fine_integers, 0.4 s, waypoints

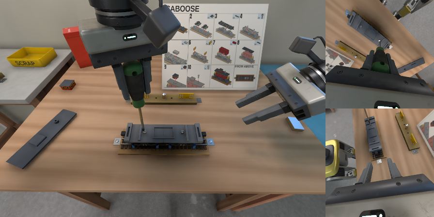R 339 -202 132, 3 71 -71, 100 -5 0, 43. L 329 52 209, 0 0 -100, -41 91 0, 32. Base. Head 0 48. Camera 119 0 386, 67 0 -74, 0 -100 0
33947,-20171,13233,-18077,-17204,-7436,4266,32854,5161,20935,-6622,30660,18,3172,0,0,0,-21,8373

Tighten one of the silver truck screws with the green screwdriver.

34023,-20154,13232,-18078,-17203,-7435,4266,32654,5162,21135,-20019,24187,64,2185,-49,-5,4,-93,8240
